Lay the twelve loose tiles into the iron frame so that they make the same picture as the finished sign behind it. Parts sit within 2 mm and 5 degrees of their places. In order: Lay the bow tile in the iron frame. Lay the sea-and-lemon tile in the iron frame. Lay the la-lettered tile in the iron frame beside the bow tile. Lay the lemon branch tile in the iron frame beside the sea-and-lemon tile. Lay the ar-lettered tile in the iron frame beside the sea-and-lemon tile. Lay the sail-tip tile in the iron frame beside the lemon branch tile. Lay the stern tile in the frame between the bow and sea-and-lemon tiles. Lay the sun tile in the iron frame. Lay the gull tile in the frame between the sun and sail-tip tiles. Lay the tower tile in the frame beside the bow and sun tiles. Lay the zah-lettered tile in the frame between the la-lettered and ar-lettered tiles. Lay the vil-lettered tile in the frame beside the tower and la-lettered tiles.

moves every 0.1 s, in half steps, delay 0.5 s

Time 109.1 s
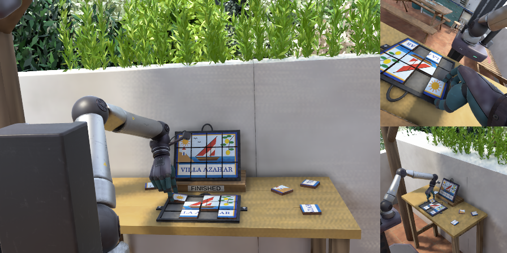C512 R478618544525597496486499401033t515513624i515578626m506545563r490543556l478542551e428537502

R501496497m500500506r500499504l500500503
R501486497m500501504r500499503l500501503
R500474496501498502500r500500502l500500503
R493464483503488503500m500500502r500501502l501499503
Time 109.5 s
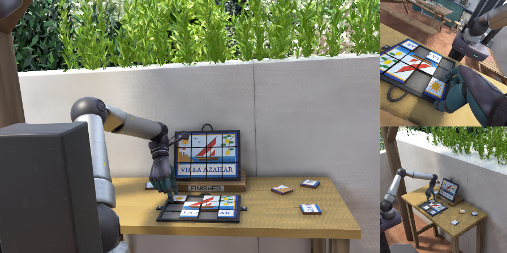C512 R478618544526596495486499401042t515507624i515584626m506544565r490541558l478541553e427538503

R485462469507474506500
R474470459513454510500
R466480460515438511500e483420401
R462490466515428509500
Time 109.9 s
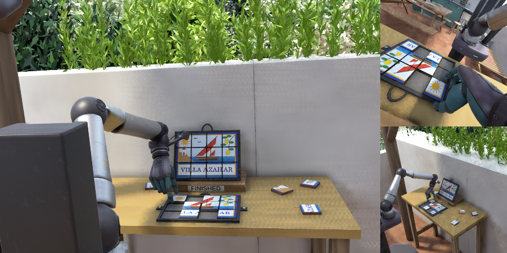C512 R478617544526596495486499401043t515507624i515586626m506543573r490540564l478541557e427537502

R461492475513426505500
R463496485512424502500
R465496495510424498500
R465498504508424494500
